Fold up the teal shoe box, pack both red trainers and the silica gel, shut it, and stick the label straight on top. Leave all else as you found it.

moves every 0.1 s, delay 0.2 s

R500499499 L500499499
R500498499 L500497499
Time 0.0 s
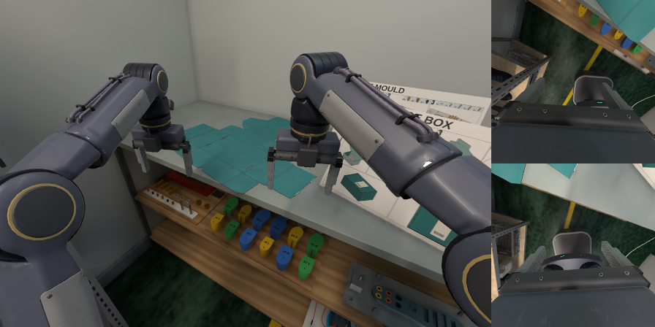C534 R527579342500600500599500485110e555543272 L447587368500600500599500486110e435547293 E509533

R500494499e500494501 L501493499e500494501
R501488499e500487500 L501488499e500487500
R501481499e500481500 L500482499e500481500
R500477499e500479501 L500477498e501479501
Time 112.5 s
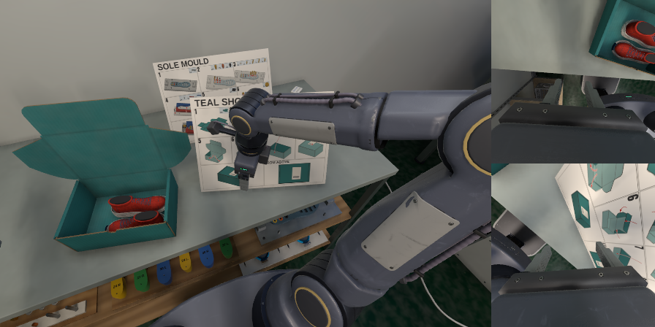C550 R508622343498598517530484594089e563536283 L373609282500600500593500537045e418536220 E479550

R564495517505513503500
R563495518505513503500
R564495520505513503500
R563497522505514504500
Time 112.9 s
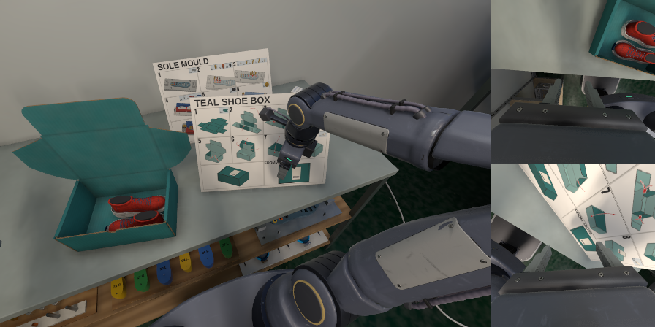C550 R534620351497597525547480586089e568536270 L373609282500600500593500537045e418536220 E479550

R560498523506514504500
R560500527506515505500
R560502531506515505500
R558504535506516506500
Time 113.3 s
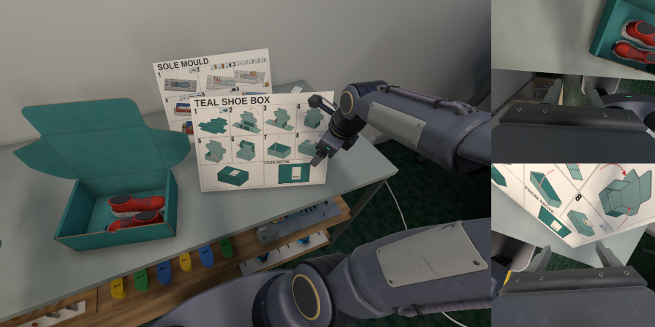C550 R563619363496594533567478570089e567536269 L373609282500600500593500537045e418536220 E479550

R555505537506516506500
R552507540506515507500
R551509543507516507500
R548510545507516507500
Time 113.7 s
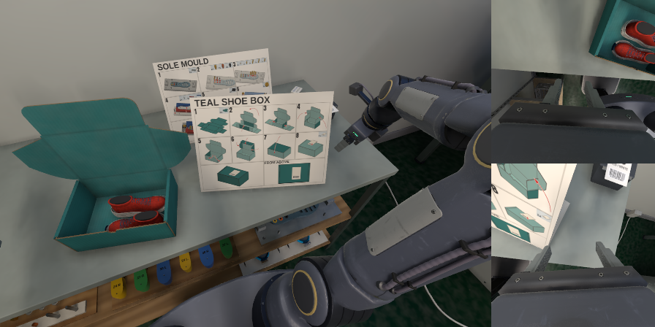C550 R586622379496591542583480552089e564536284 L373609282500600500593500537045e418536220 E479550

R546511546507516508500
R544512547506515509500
R544513548506515510500
R542513549507515510500
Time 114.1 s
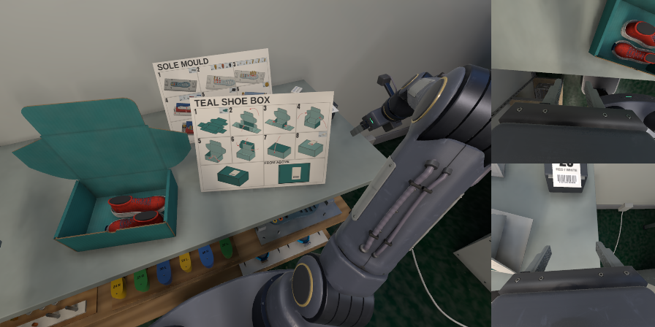C550 R603626395496587549593486533089e565545306 L373609282500600500593500537045e418536219 E479550

R538512546507514510500
R531509538506512508500
R520506527504508506500
R509502515503505504500
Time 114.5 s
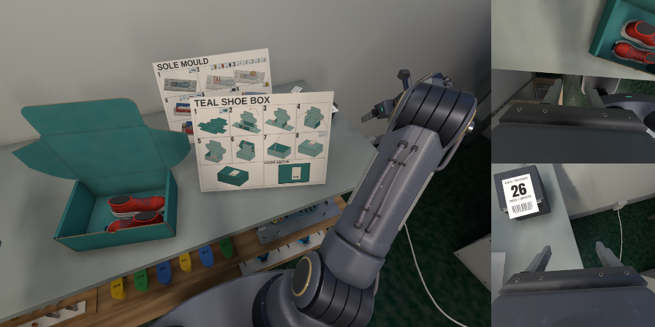C550 R619631414495582557599497513089e573561323 L373608282500600500593500537045e418536219 E479550

R502500505
hold
hold
hold
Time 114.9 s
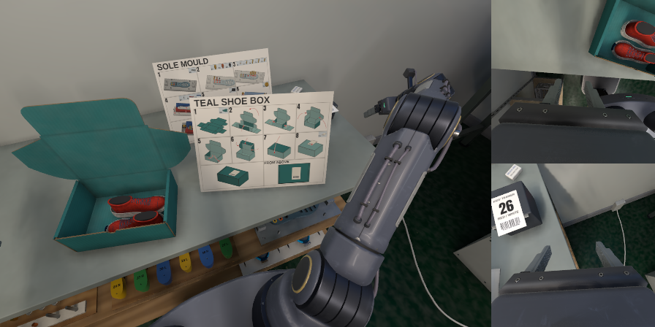C550 R622632418495581559600500509089e576565326 L373608282500600500593500537045e418536219 E479550

hold
R498499499
hold
R498498499
hold
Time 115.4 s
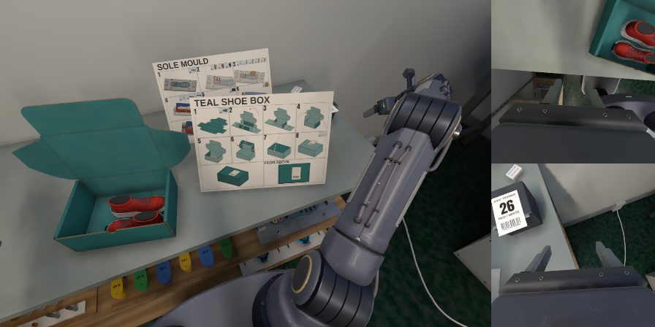C550 R621632418495581559600500509089e575565325 L373608282500600500593500537045e418536219 E479550

hold
hold
B499499501
B497496504
B494489510
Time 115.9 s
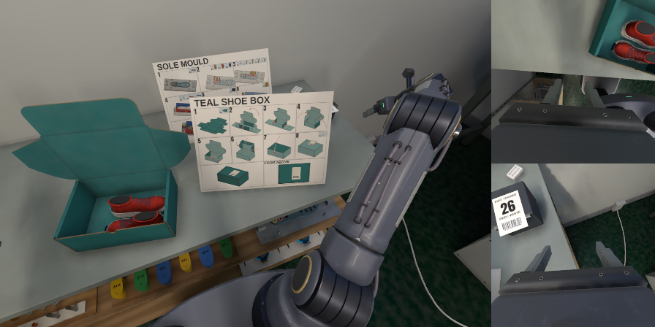C550 R621632418495581559600500509089e575565325 L373609282500600500593500537045e418536219 E479550

B490482517
B487476524
B483470530
B480463536
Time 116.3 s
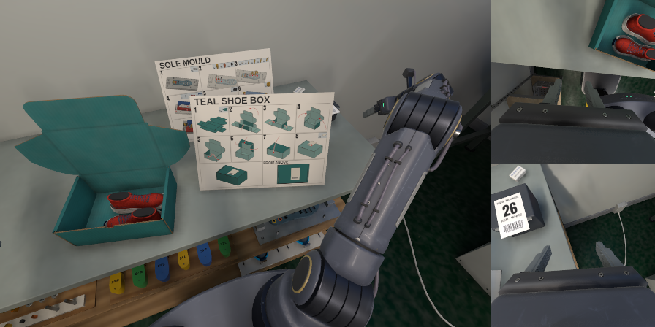C550 R621632418495581559600500509089e575565325 L373609282500600500593500537045e416536220 E479550

R501500499 B477458541
B475453546
B473449549
B471444553
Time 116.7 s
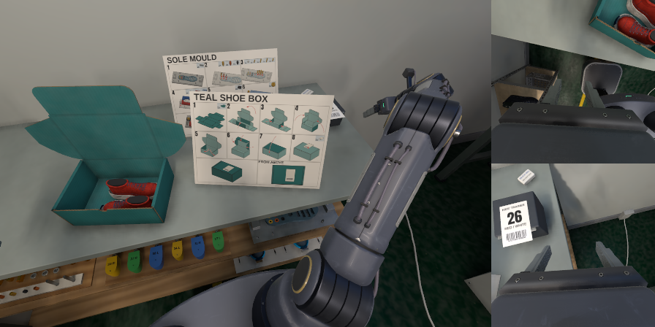C550 R621632418495581559600500509089e575565325 L373608282500600500593500537045e418536219 E479550

B470441557
B468437561
B467436562
B466434563
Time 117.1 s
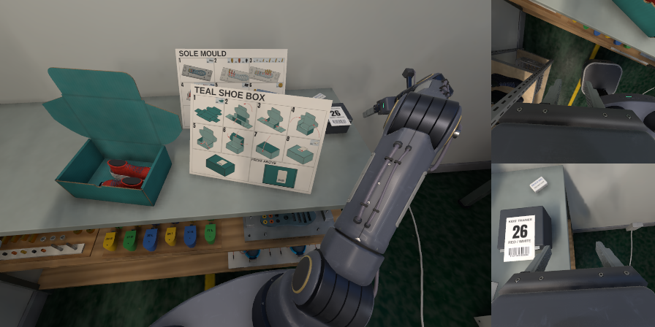C550 R621632418495581559600500509089e575565326 L373608282500600500593500537045e418536219 E479550

B465432565
B466434563
B467435562
B468437561
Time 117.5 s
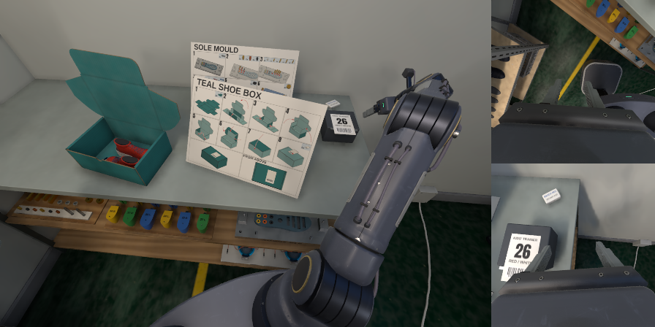C550 R621632418495581559600500509089e575565326 L373608282500600501593500537045e418536220 E479550

B468438560
B469440558
B470443555
B473449550
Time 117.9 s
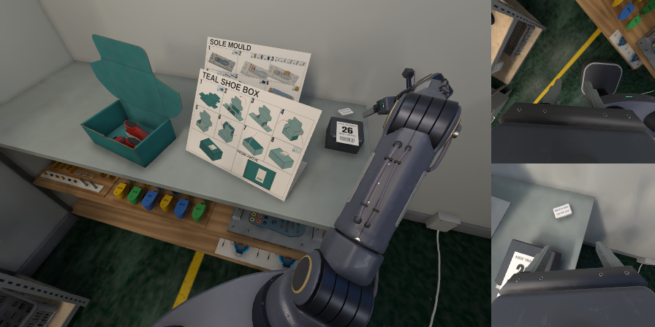C550 R621632418495581559600500509089e573565325 L373608282500600501593500537045e414536222 E479550

B475453545
B477457541
B480463536
B484470530
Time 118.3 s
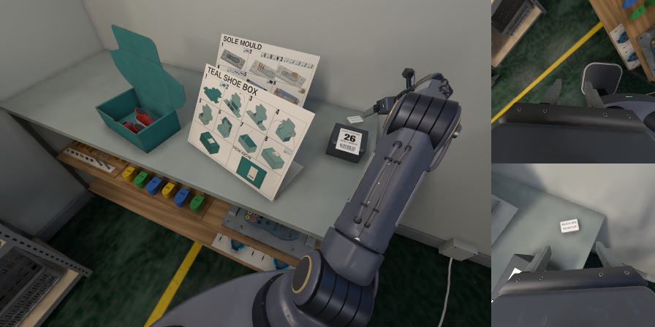C550 R621632418495581559600500509089e574565325 L373608282500600500593500537045e415536221 E479550

B487476524
B490482517
B493488512
hold
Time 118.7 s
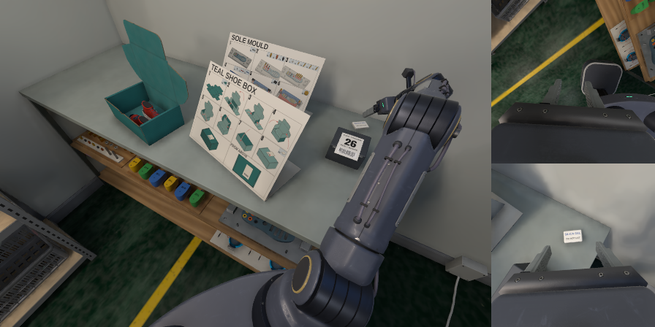C550 R621632418495581559600500509089e575565325 L373609282500600500593500537045e418536219 E479550

hold
hold
R499511504
R499524509
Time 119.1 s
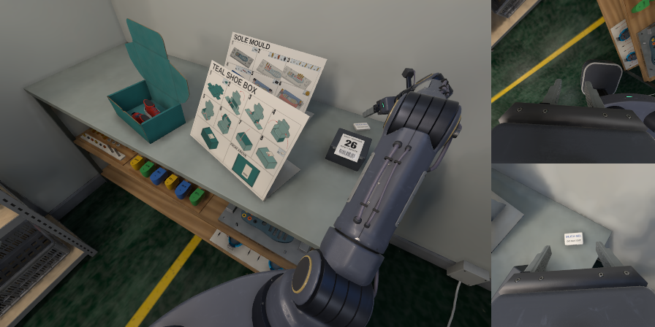C550 R621632418495581559600500509089e575565325 L373609282500600500593500537045e418536219 E479550

R498533514
R498533515
R498531514
R498526513
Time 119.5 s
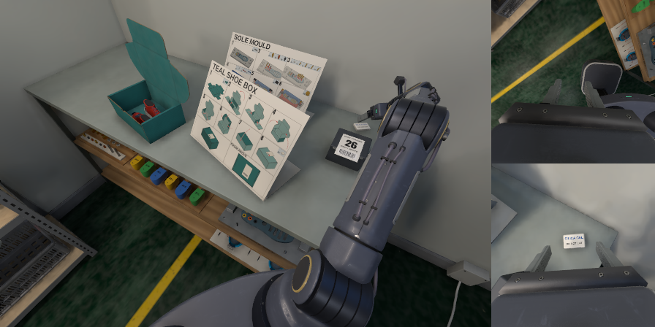C550 R620646424495581559600500509089e577573331 L373608282500600500593500537045e418536219 E479550

R498522512
R498519510
R499512506
hold
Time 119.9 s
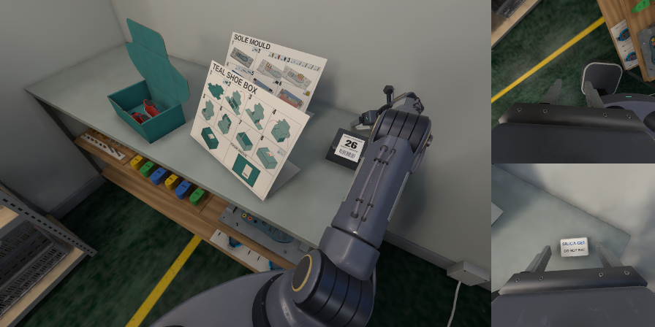C550 R620655429495581559600500509089e578582335 L373608282500600500593500537045e418536219 E479550

hold
R500498498500500500467
hold
hold
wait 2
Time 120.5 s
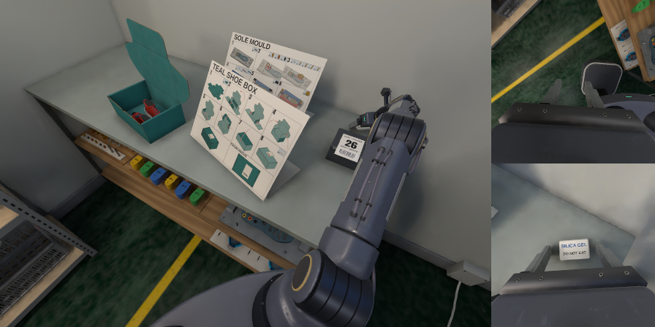C550 R620656429495581559600500509088e578583336 L373608282500600500593500537045e418536219 E479550

hold
hold
hold
R499499499500500500494
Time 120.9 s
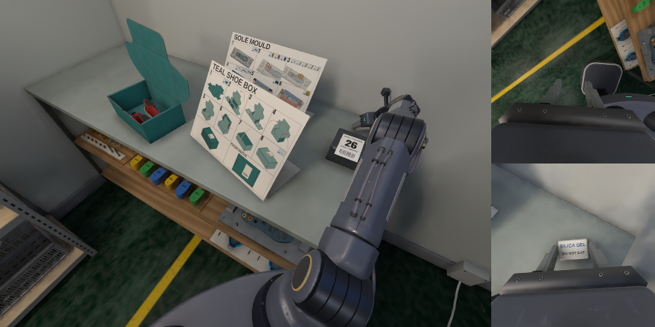C550 R620656429495581559600500509059e578583336 L373608282500600500593500537045e418536219 E479550

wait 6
R500484495
R500468489
R499453482
R493451477499499499500
R479457468498496498500
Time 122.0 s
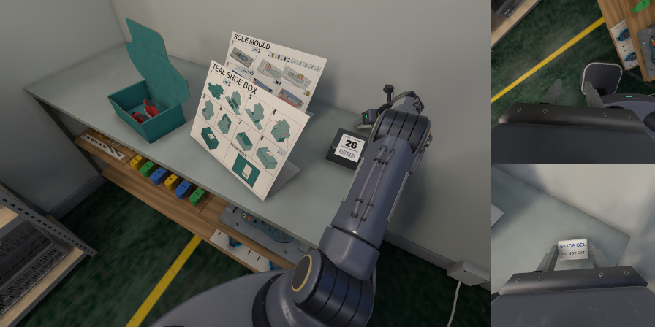C550 R620648427495581559600500509059e577575332 L373608282500600500593500537045e418536219 E479550

R463468460497492497500
R454477454496490497500e476451463
R451481451495489497500
R451486451495489497500
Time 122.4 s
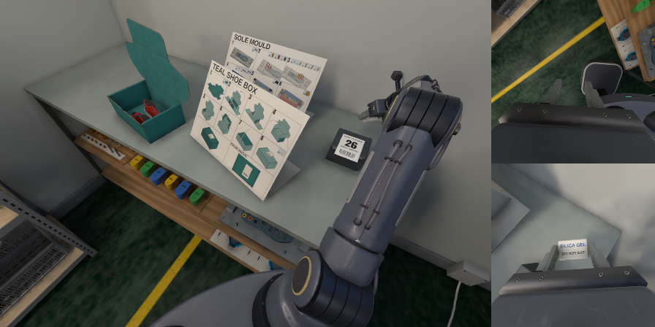C550 R607631410493583555598496518059e569554318 L373608282500600500593500537045e418536219 E479550

R451487450496489496500
R452489449496489497500
R453490448496488497500
R454493448495488497500
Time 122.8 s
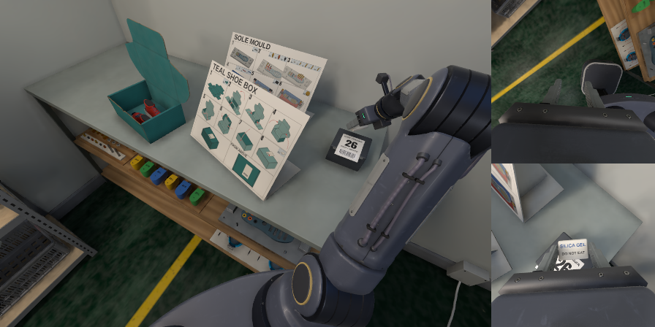C550 R587625390489586549594493533059e563540297 L373609282500600500593500537045e418536219 E479550

R452494447495488497500
R453495448496488498500
R452495449496488498500
R449495449496487498500
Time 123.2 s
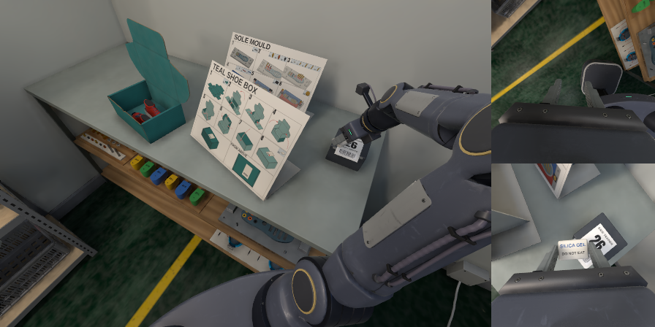C550 R570623371486589543588491547059e566536274 L373609282500600500593500537045e418536220 E479550

R447496452496486498500
R444496456496486498500
R441496461497486498500
R439497468497485499500
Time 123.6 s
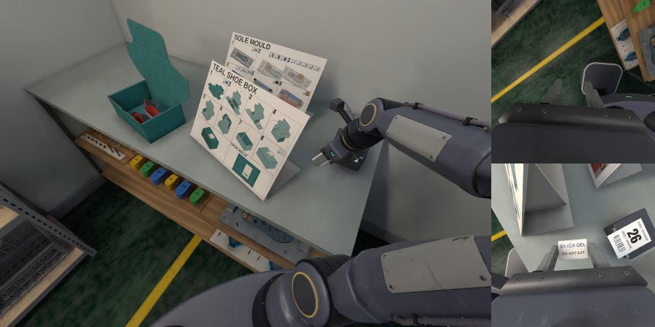C550 R549621350481592536577491563059e569538256 L373609282500600500593500537045e418536220 E479550

R436498473496485500500
R431499479496484500500
R429499485497484500500
R429500492497484501500
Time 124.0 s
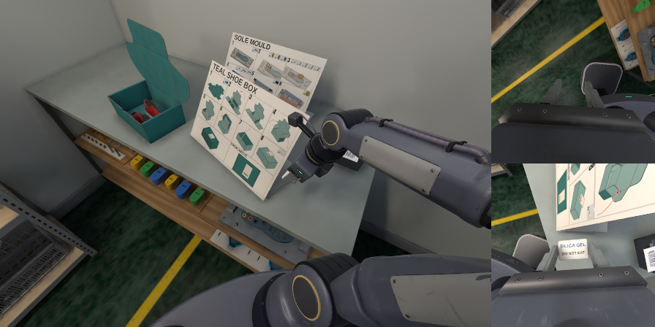C550 R520620336476594526560493580059e572539258 L373609282500600500593500537045e418536220 E479550

R430501496498485501500
R429503500498485502500
R428504502498485502500
R428505504498485502500
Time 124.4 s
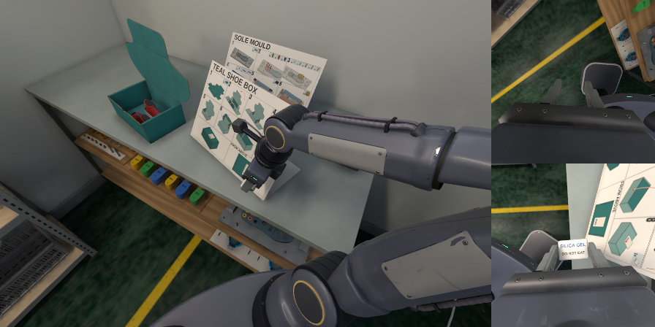C550 R495621334473594518543495590059e565536279 L373609282500600500593500537045e418536220 E479550

R429504504499485503500
R429504504499484503500
R428504503499484503500
R428504502499484504500
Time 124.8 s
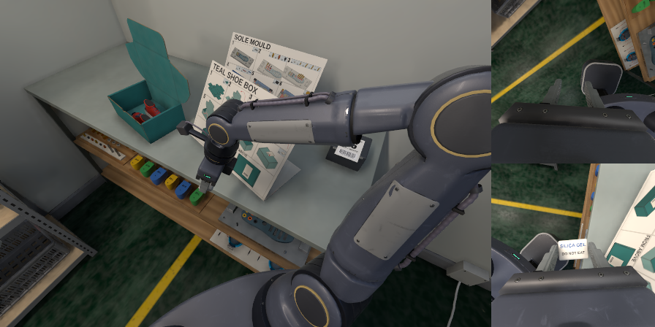C550 R466623335467594509523498597059e548538302 L373609282500600500593500537045e418536219 E479550

R429504500499484505500
R429503499499484505500
R433502499500485504500
R444501498500488504500
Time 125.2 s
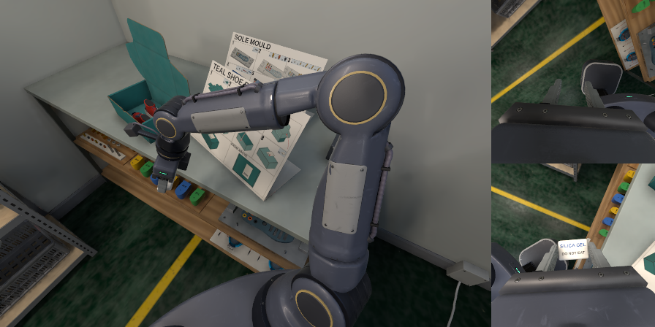C550 R437625335462593500500500600059e527546317 L373609282500600500593500537045e418536219 E479550

R460500498500491504500
R480500499
R493500500500498501500
hold
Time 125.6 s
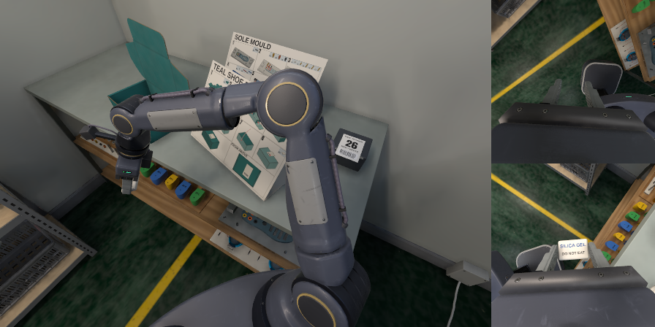C550 R416626334459591493483500599059e514554322 L373609282500600500593500537045e419536219 E479550

hold
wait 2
R502499499
R504499499
hold
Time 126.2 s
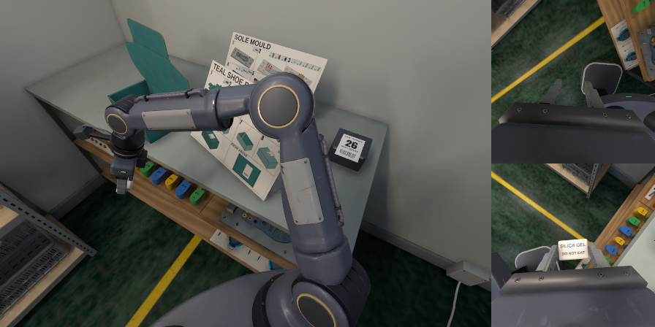C550 R415626335459591493483500598059e514554322 L373609282500600500593500537045e419536219 E479550

hold
hold
hold
B502503498
B505508493
